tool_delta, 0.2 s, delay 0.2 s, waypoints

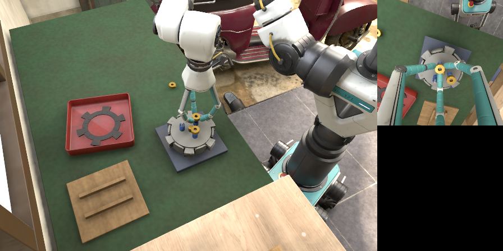R 33 684 532, 0 100 0, 24 0 -97, 19, tips 0 -17 199, 14 8 199, -13 7 199. Camera 787, 1 81 59, 100 -2 0

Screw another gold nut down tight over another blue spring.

R501499491499500418504t500498500i502502500m498501500
